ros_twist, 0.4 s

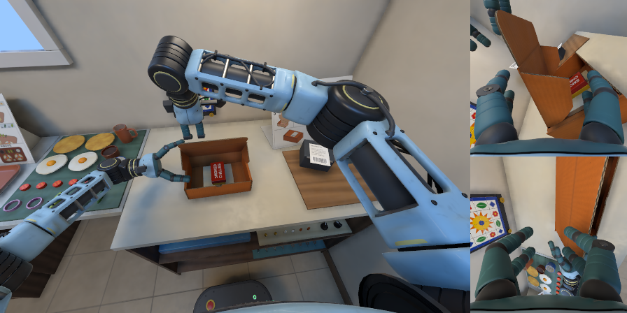R 543 54 280, 43 0 -90, -90 0 -43, 45, tips 19 -30 131, 19 31 131, -19 30 131, -19 -30 131. L 521 118 153, 9 -100 -3, -67 -4 -75, 112, tips 19 66 131, 19 -66 131, -19 -66 131, -19 66 131. Base. Head -8 48. Camera 133 -9 584, 66 -9 -74, -14 -99 0

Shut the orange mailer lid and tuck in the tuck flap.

right_twist: {linear: {x: 0.000, y: 0.000, z: 0.000}, angular: {x: 0.00, y: 0.00, z: 0.00}}
right_gripper: {position: 0.044}
right_thumb: {thumb_x: 0.000, thumb_y: 0.000, thumb_z: 0.000}
right_index: {index_x: 0.000, index_y: 0.000, index_z: 0.000}
right_middle: {middle_x: 0.000, middle_y: 0.000, middle_z: 0.000}
right_ring: {ring_x: 0.000, ring_y: 0.000, ring_z: 0.000}
left_twist: {linear: {x: -0.010, y: 0.000, z: -0.024}, angular: {x: 0.00, y: 0.00, z: 0.00}}
left_gripper: {position: 0.112}
left_thumb: {thumb_x: 0.000, thumb_y: 0.000, thumb_z: 0.000}
left_index: {index_x: 0.000, index_y: 0.000, index_z: 0.000}
left_middle: {middle_x: 0.000, middle_y: 0.000, middle_z: 0.000}
left_ring: {ring_x: 0.000, ring_y: 0.000, ring_z: 0.000}
cmd_vel: {linear: {x: 0.000, y: 0.000}, angular: {z: 0.000}}
head: {pan: 0.00, tilt: 0.00}
